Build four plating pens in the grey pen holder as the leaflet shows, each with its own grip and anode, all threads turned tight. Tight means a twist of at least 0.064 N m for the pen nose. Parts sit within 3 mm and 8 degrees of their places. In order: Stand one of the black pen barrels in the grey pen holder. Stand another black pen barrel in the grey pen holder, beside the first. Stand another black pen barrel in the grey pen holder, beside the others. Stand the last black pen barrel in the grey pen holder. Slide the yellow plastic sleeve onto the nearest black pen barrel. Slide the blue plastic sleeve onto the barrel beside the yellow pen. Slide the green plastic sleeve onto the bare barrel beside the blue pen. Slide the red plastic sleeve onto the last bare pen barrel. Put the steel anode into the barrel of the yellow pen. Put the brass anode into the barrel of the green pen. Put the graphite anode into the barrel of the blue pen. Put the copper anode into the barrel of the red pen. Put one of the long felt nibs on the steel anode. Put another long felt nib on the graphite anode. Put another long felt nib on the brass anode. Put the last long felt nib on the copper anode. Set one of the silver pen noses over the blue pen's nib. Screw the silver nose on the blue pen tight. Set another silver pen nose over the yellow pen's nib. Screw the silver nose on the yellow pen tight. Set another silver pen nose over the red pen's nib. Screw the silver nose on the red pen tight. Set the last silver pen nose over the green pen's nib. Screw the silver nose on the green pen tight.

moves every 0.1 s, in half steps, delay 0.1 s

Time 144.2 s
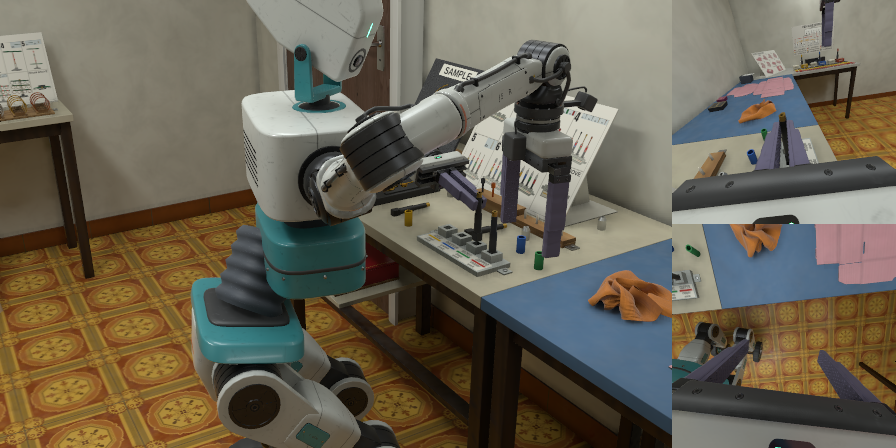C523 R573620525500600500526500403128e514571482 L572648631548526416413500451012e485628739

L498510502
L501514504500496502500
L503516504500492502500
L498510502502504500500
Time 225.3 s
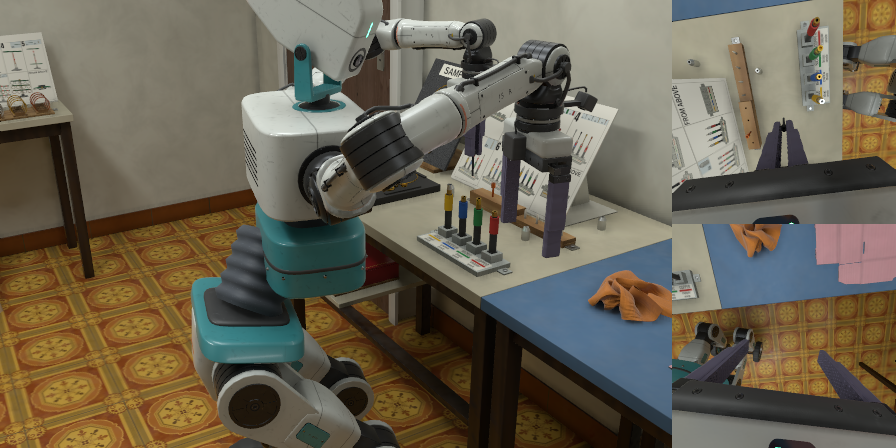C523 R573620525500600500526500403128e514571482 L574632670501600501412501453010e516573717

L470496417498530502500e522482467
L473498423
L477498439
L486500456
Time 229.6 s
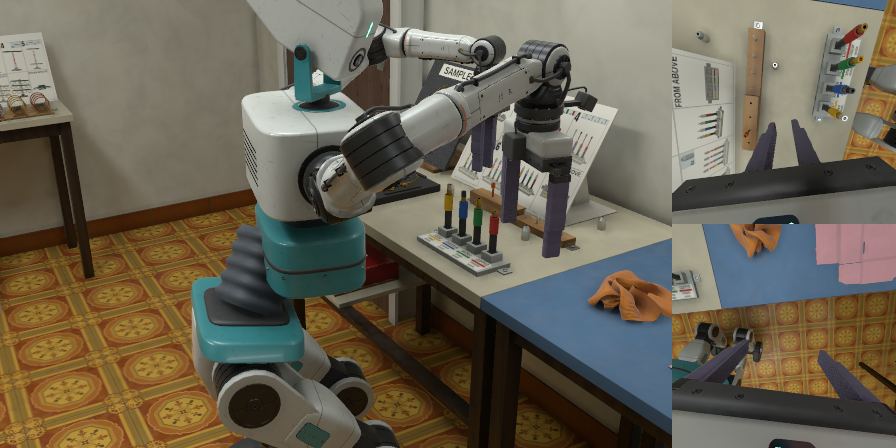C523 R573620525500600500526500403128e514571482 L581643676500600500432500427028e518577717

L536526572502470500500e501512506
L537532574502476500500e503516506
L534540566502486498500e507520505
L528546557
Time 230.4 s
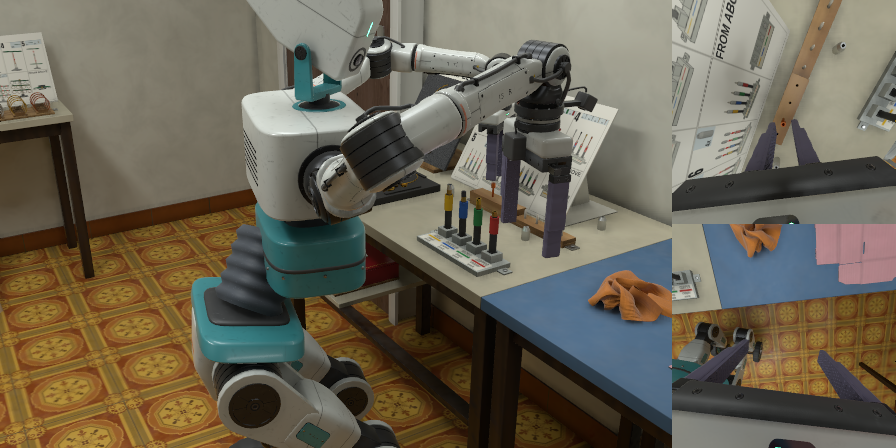C523 R573620525500600500526500403128e514571482 L593658700500600500449499414028e520586719

hold
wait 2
L500512498500500500493
L500522498
L498526500
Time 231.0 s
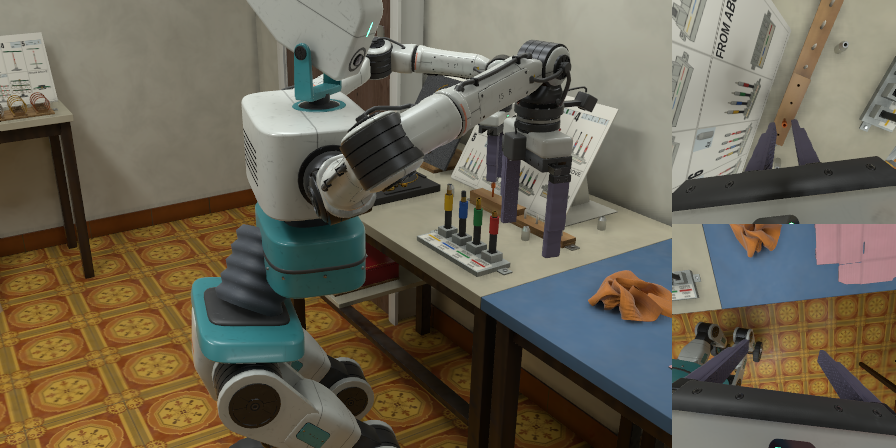C523 R573620525500600500526500403128e514571482 L593658700500600500449500414028e520586719

L498522500
L500514500
hold
hold
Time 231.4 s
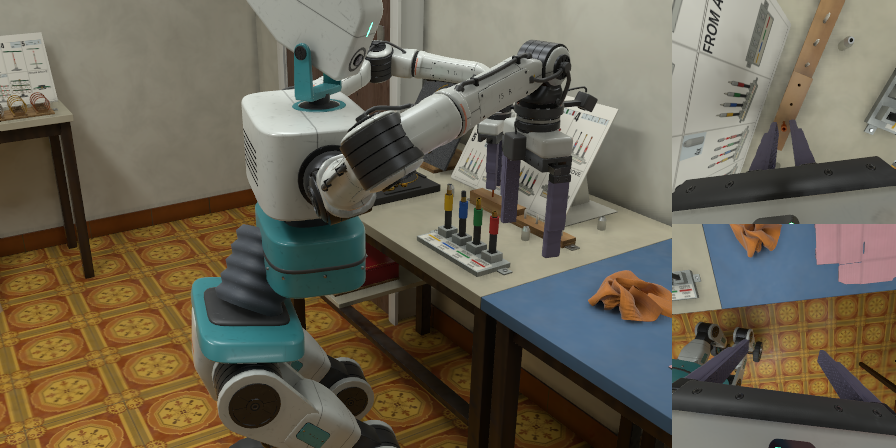C523 R573620525500600500526500403128e514571482 L593663700500600500449500414021e521588720

L500500500500500500478
hold
hold
hold
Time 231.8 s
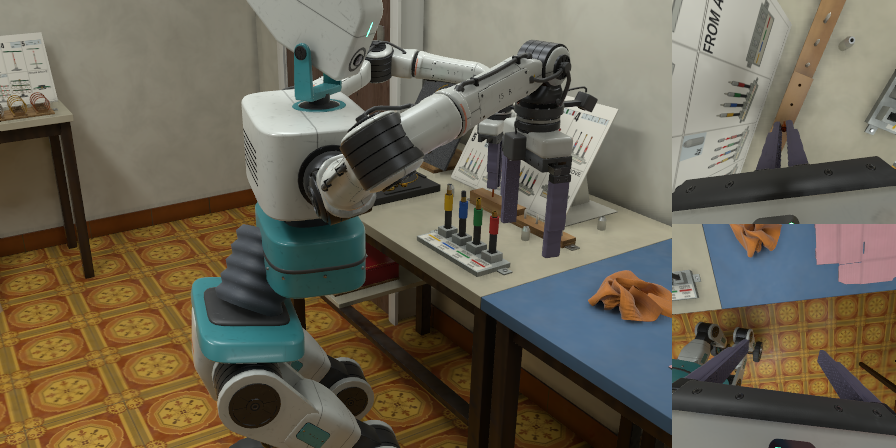C523 R573620525500600500526500403128e514571482 L593663700500600500449500414010e521588720

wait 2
L500478498
L499454496500502500500
L497434482500508500500
L493428465500516500500
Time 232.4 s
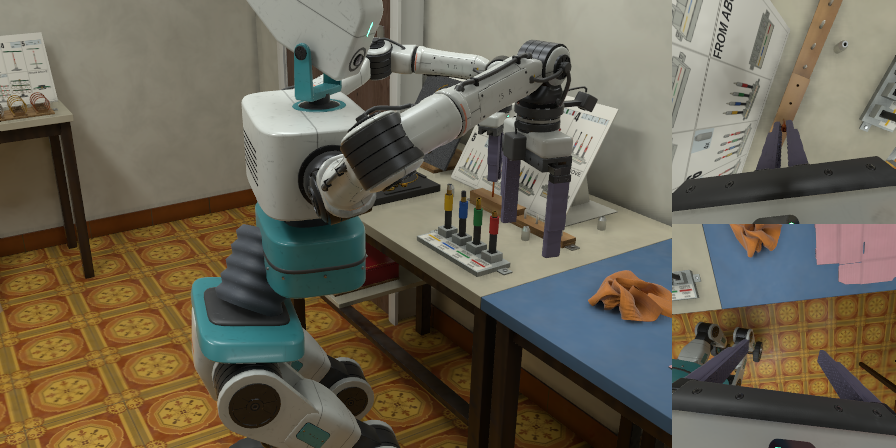C523 R573620525500600500526500403128e514571482 L593657700500600500448500415010e520586720

L488432443500526500500
L484442428500532500500
L484452417500534500500
L484458413500536502500e512470468
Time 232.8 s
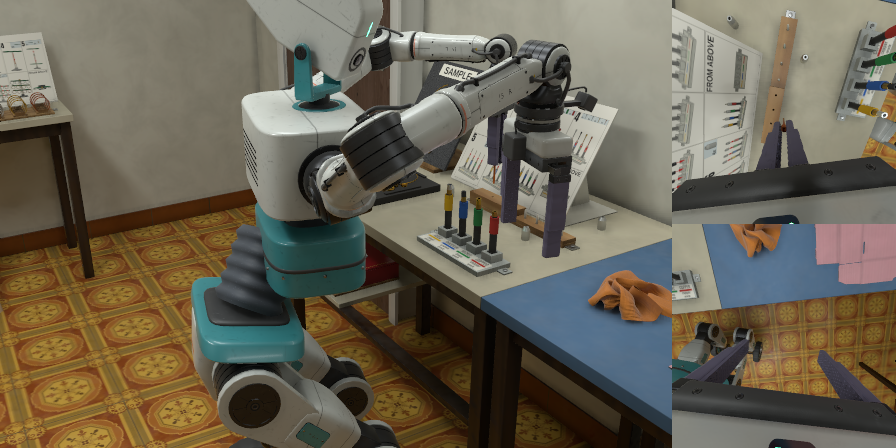C523 R573620525500600500526500403128e514571482 L590642686501600500432501427010e520580716

L482464412500536502500
L481470410500534500500
L483476407498534500500
L483480405498536500500
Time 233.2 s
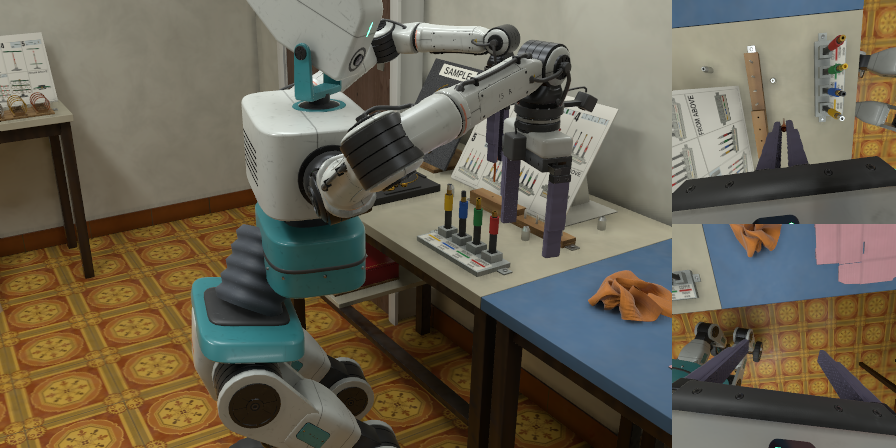C523 R573620525500600500526500403128e514570482 L586635667501600501415501448010e523574709

L481484406500536500500
L481488406500532500500
L480492404498524500500
L480494404498514500500e520486443
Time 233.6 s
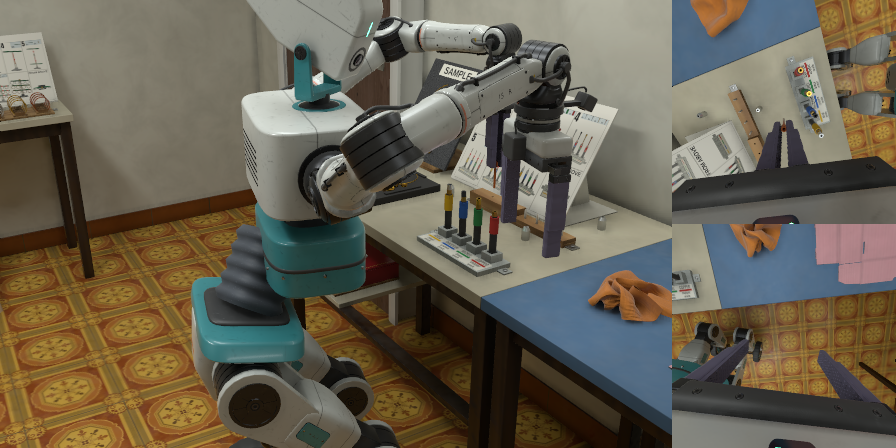C523 R573620525500600500526500403128e514570482 L582632646500600501404501471010e529571700

L483496409500506500500e516484441
L485498421
L489500439498500500500
L492500457
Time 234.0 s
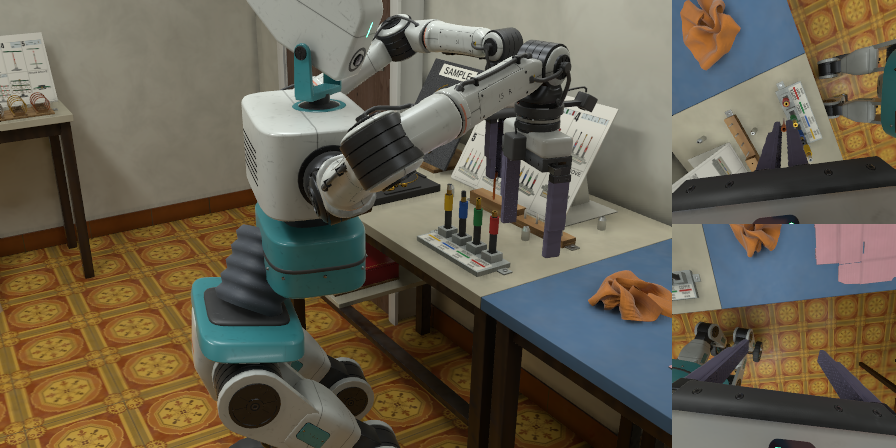C523 R573620525500600500526500403128e514570482 L579631627500600501403501475010e533569687

L495500478
L499500494
hold
hold
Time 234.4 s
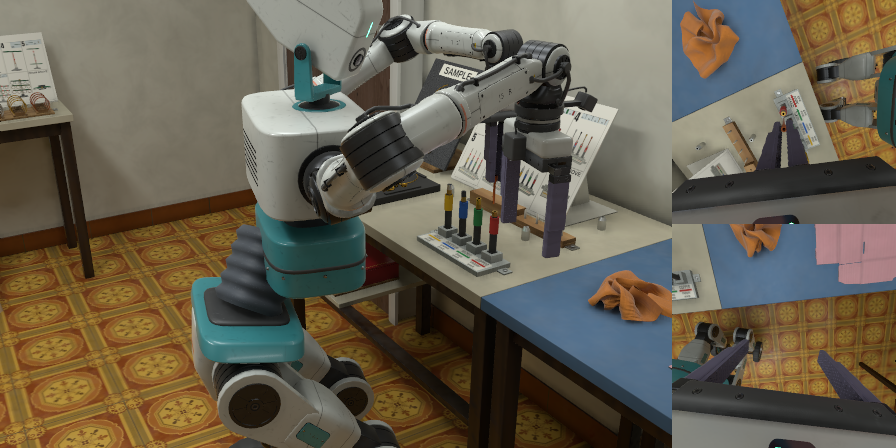C523 R573620525500600500526500403128e514571482 L578631623500600500403500475010e534569683

hold
L501510492
L504520485
L503524490
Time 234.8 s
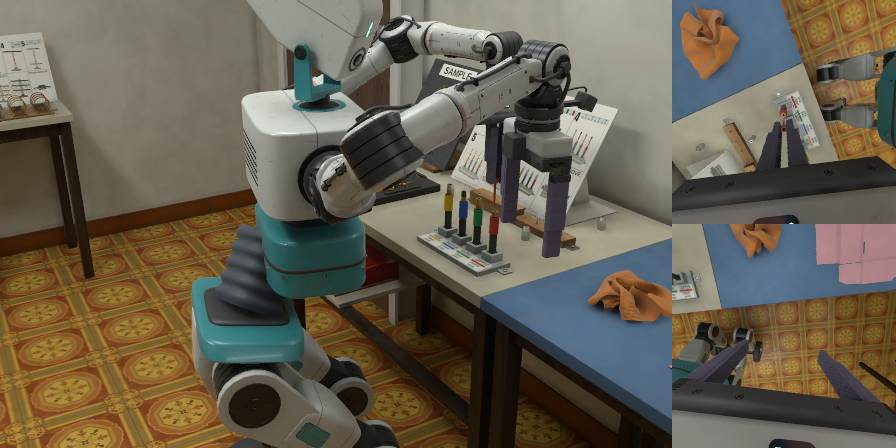C523 R573620525500600500526500403128e514571482 L578632622500600500403500475010e534569683

L501522496
L500512498
L500504500
hold
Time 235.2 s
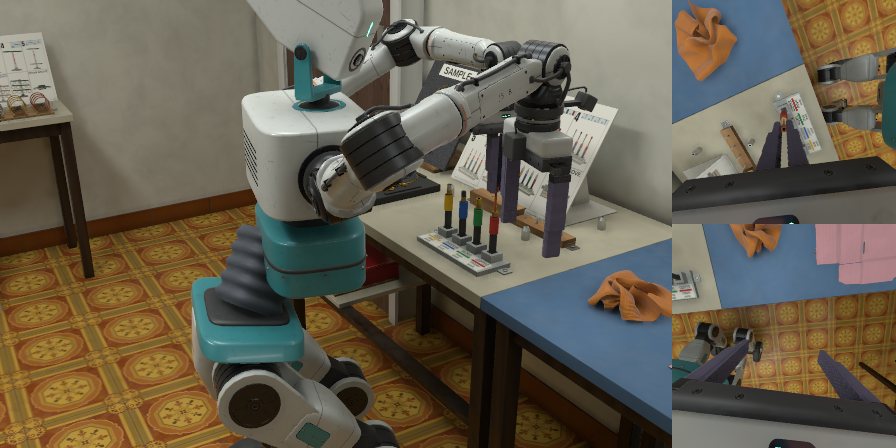C523 R573620525500600500526500403128e514571482 L578636621500600500403500475010e535571682

hold
L500510500
L500522500
L500532500
L500536500
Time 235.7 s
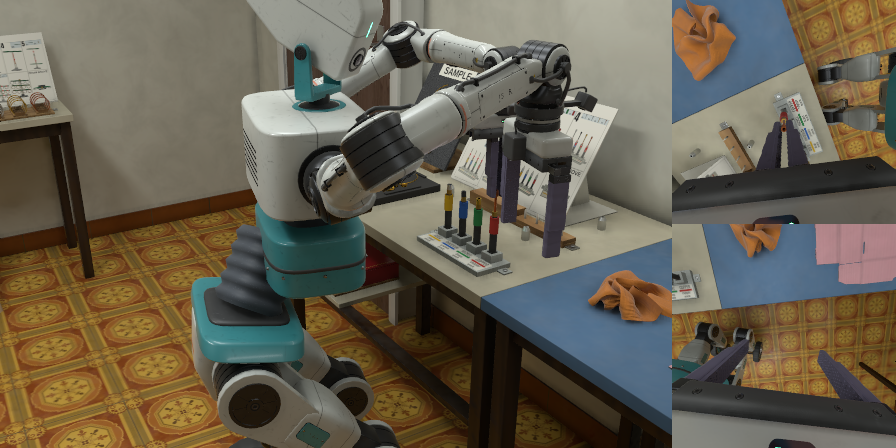C523 R573620525500600500526500403128e514571482 L578640621500600500403500475010e536573683

L500534500
L500530500
L500520500
L500510500500500500512
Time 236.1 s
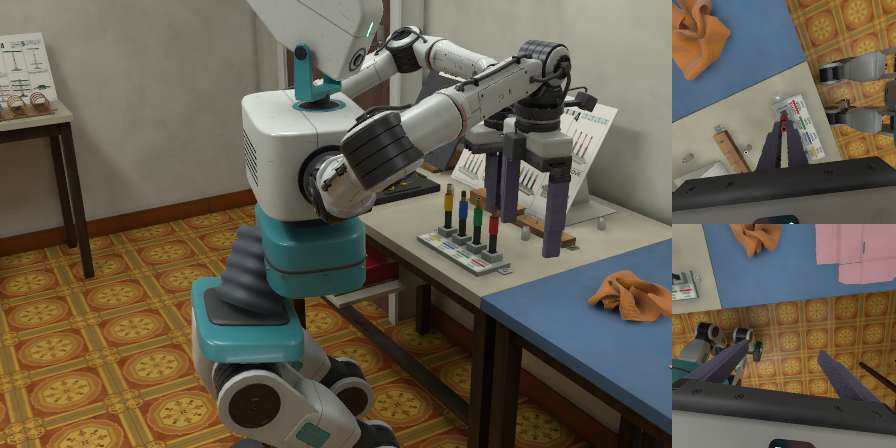C523 R573620525500600500526500403128e514571482 L578646621500600500403500475010e537575683

L500504500
hold
hold
hold
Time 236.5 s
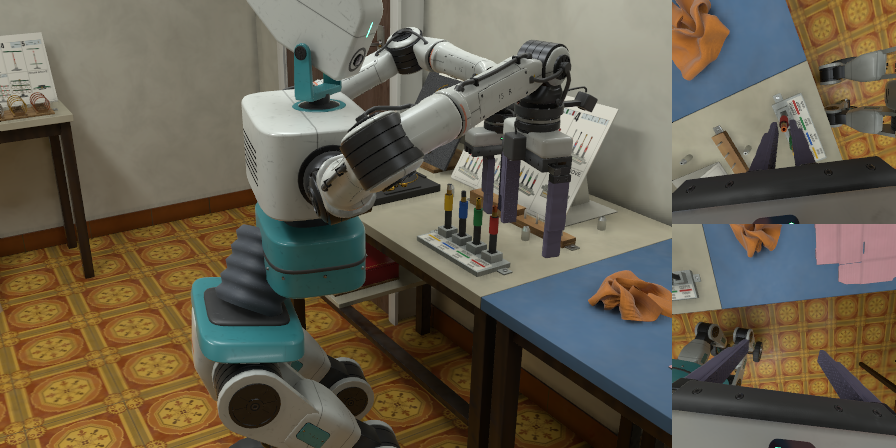C523 R573620525500600500526500403128e514571482 L578647621500600500403500475022e537575684

hold
L503482504500498500500
L510466513500496500500
L527468537500490500500
L545480560500482500500
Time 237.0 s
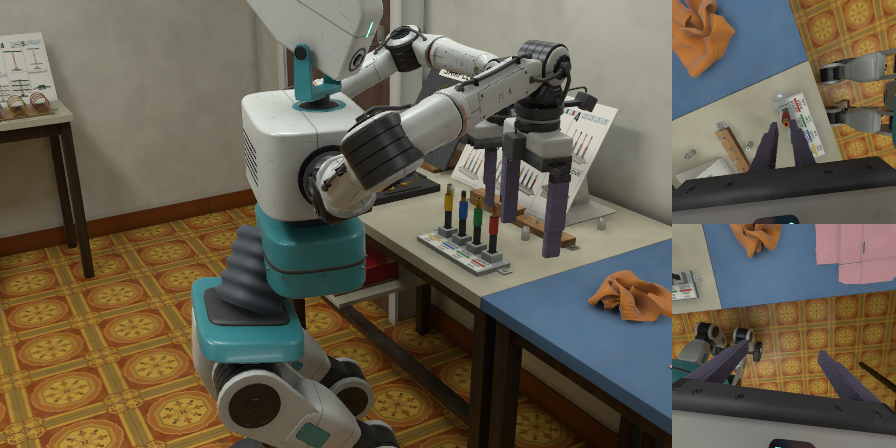C523 R573620525500600500526500403128e514571482 L580643623500600500404500473022e537574684

L555494575500478500500e493502523
L557504577500478500500
L557510577500478500500
L557518577500478500500
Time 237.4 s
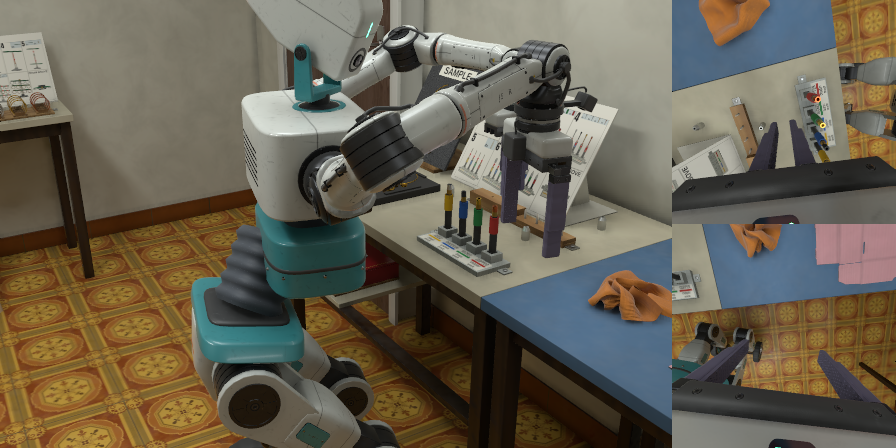C523 R573620525500600500526500403128e514571482 L593642641500600500410499456022e536576689

L555528575502478500500
L552536571502478498500
L550546566502478498500
L545554560500480498500
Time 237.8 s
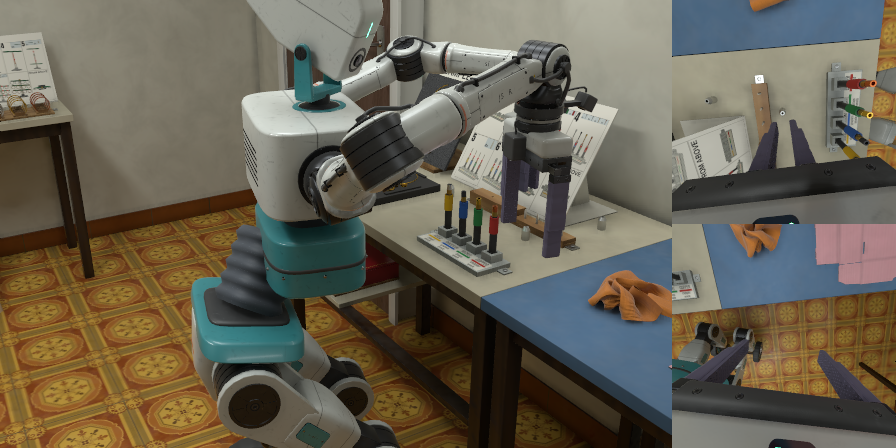C523 R573620525500600500526500403128e514571482 L604648655500600500418500443022e537581691

L537558547500482498500
L527558537502482500500
L519548522502486500500
L512536512502492498500
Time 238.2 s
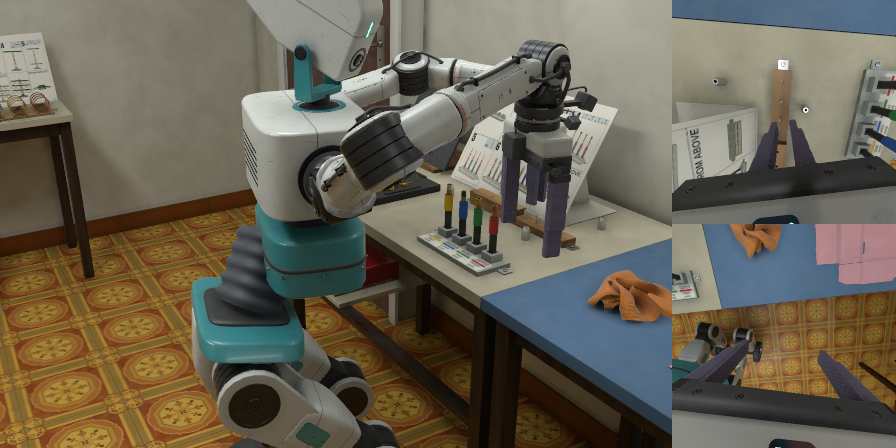C523 R573620525500600500526500403128e514571482 L611661665499600500426499432022e540589691

L505520507500496498500
hold
hold
hold
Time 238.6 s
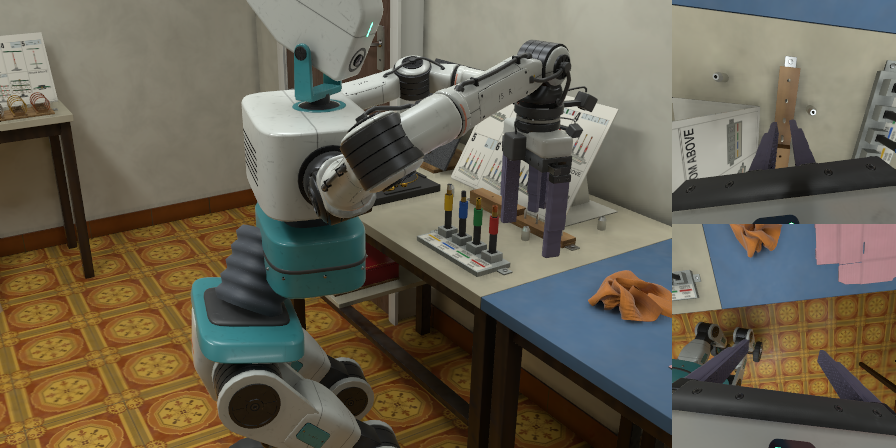C523 R573620525500600500526500403128e514571482 L612665666500600500428500430022e541592691

hold
L498516500500500500494
L498534500
L498540498
L500532498
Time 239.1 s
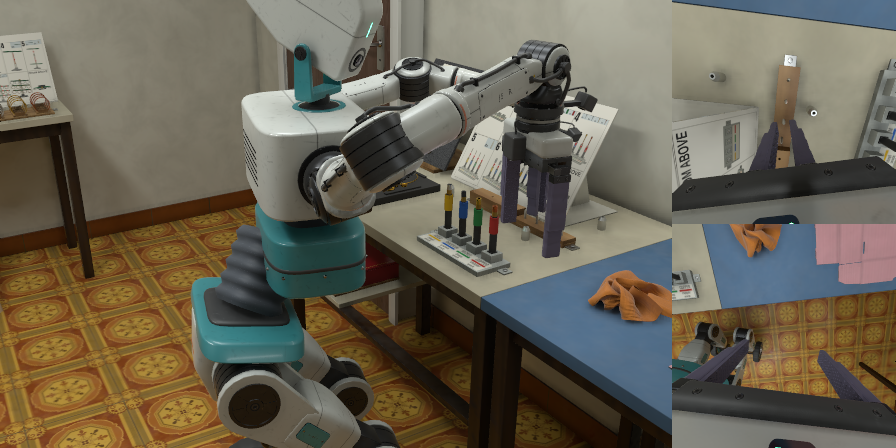C523 R573620525500600500526500403128e514571482 L611669666500600500428500430016e541595692

L500518500
hold
hold
L500500500500500500484
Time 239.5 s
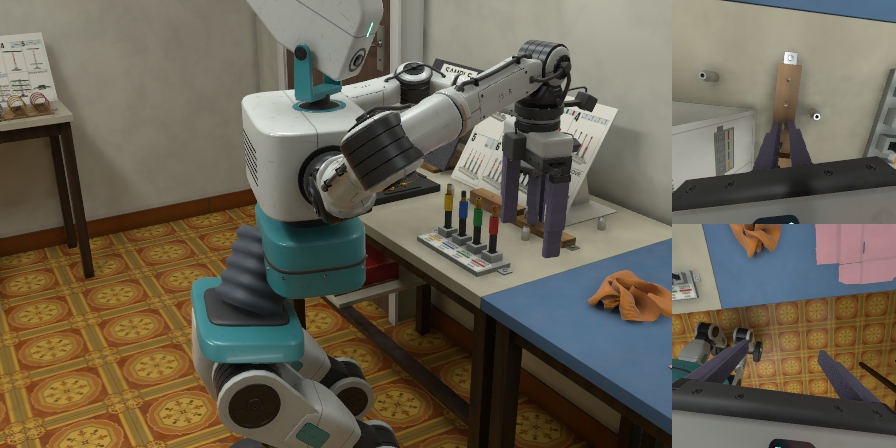C523 R573620525500600500526500403128e514571482 L611673666500600500428500430016e541596692

hold
hold
hold
hold
hold
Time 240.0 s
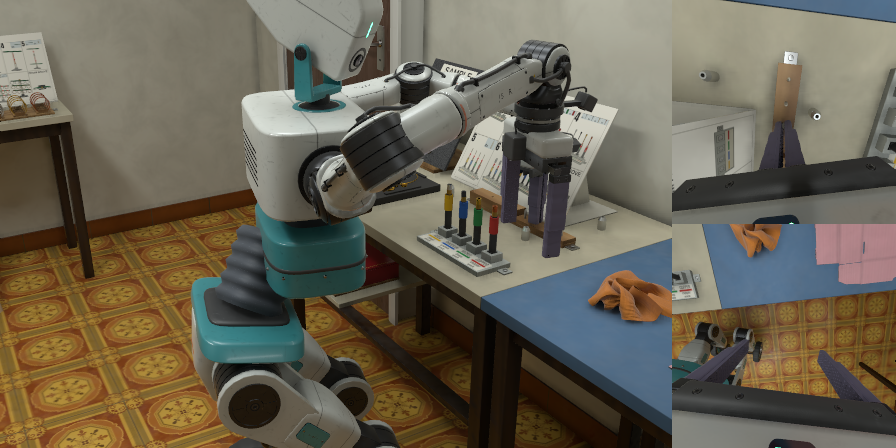C523 R573620525500600500526500403128e514571482 L611673666500600500428500430004e541596692

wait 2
L500478500
L496454499500502500500
L479434497500512500500
L463426495500524500500e476448528
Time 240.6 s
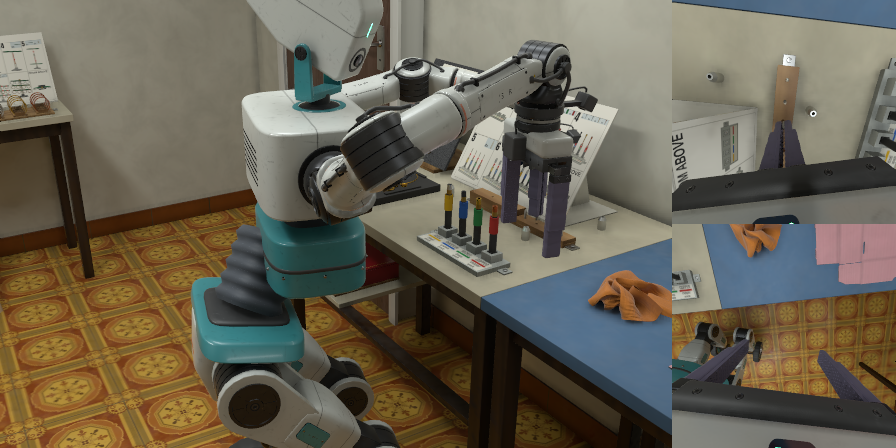C523 R573620525500600500526500403128e514571482 L611666666500600500427500432004e541594692

L449424493500530502500e468444533
L438428491500534502500
L430434490500534502500
L424440490500534502500
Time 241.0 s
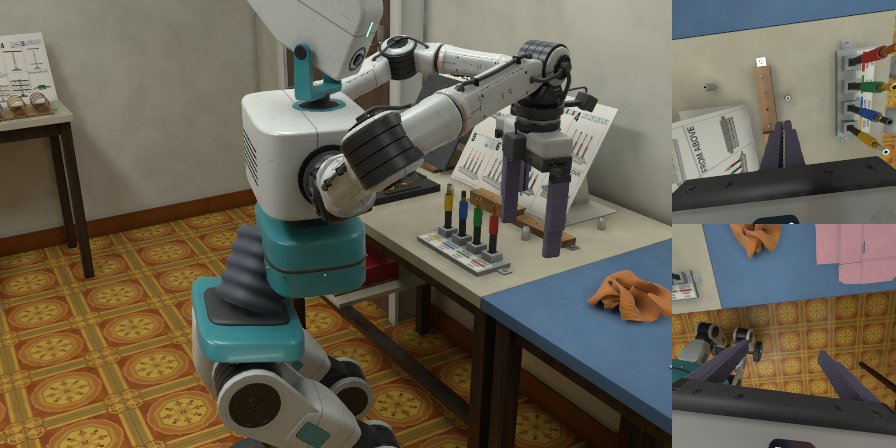C523 R573620525500600500526500403128e514570482 L599650664501600500413501451004e534582700

L418452489500534502500
L411462486501536504500
L407472487499534504500
L407480487498534502500e457484536
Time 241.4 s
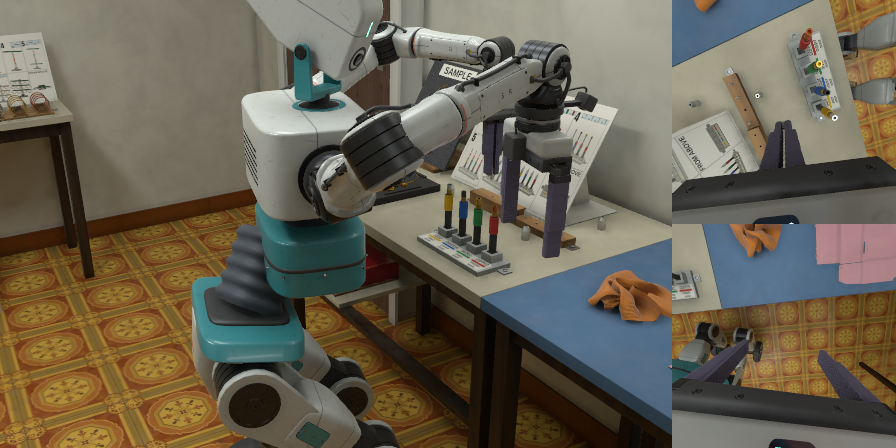C523 R573620525500600500526500403128e514571482 L578639661501600500402501478004e522574711

L415490488500530502500
L426496488500526502500
L442498492499520504500
L459500494499514504500
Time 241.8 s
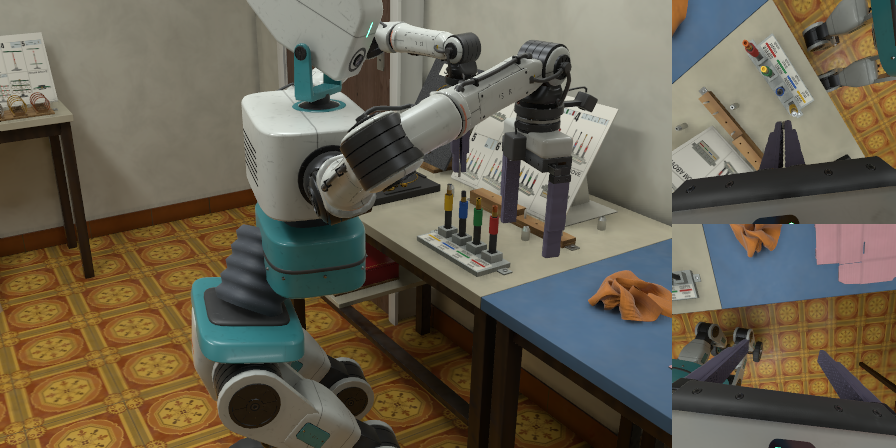C523 R573620525500600500526500403128e514571482 L562638658501600500400501498004e515573717

L479502497500508502500
hold
hold
hold
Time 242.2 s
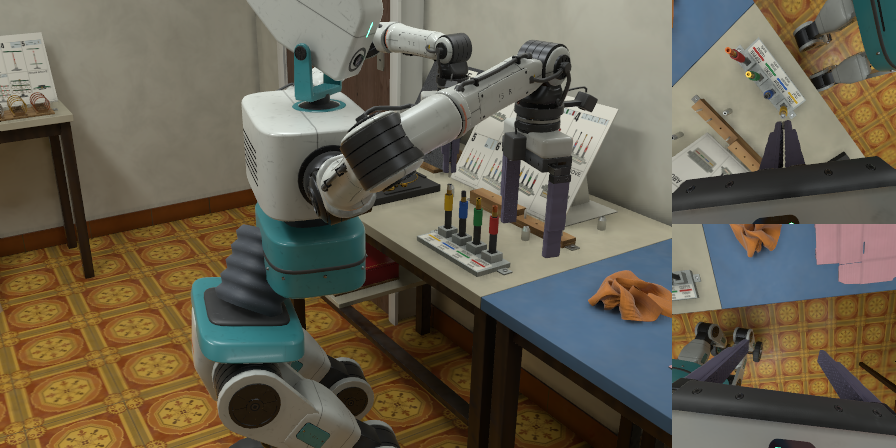C523 R573620525500600500526500403128e514571482 L559638658500600500400500501004e514573718

hold
L501510490
L500520484
L499522490
L499518496
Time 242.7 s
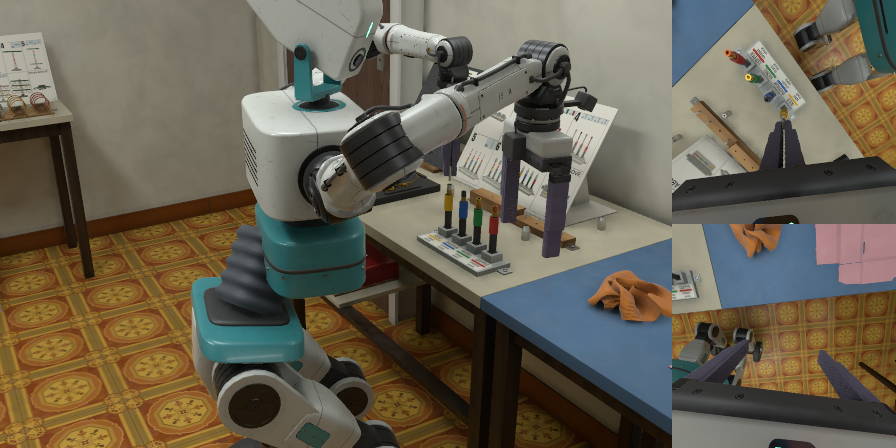C523 R573620525500600500526500403128e514571482 L559640656500600500400500501004e516573717

L500510500
hold
hold
L500504500
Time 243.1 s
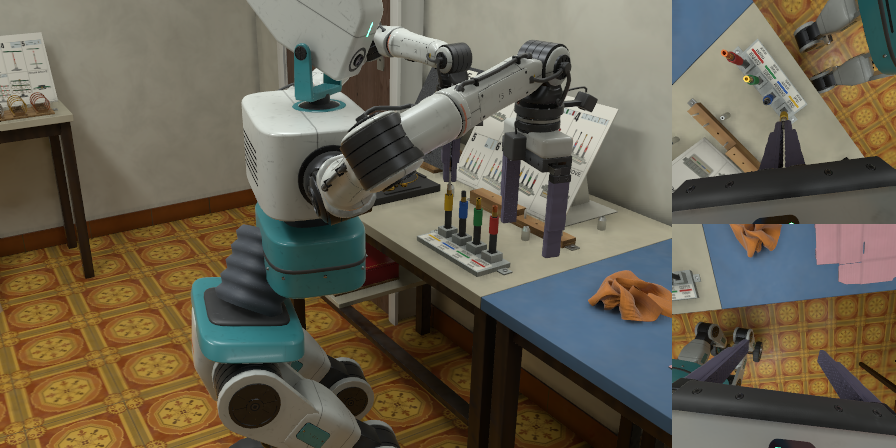C523 R573620525500600500526500403128e514571482 L559642656500600500400500501004e516574717

L500508500500500500512
hold
hold
hold
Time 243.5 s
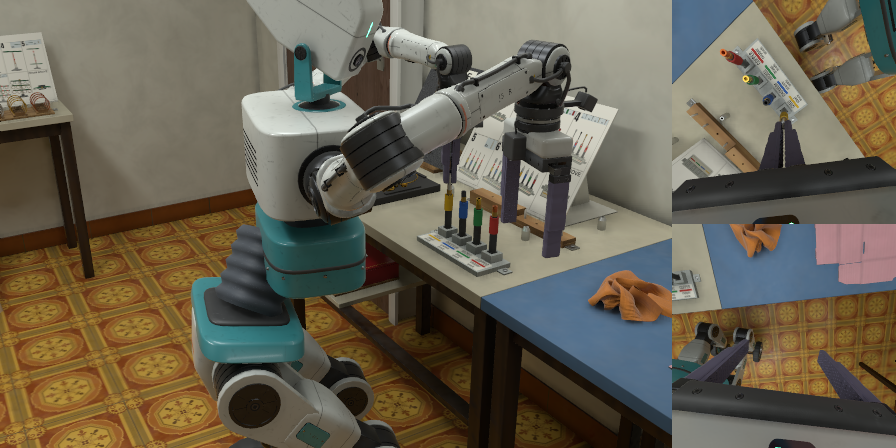C523 R573620525500600500526500403128e514571482 L559643656500600500400500501004e516575717

hold
hold
hold
hold
L500480500
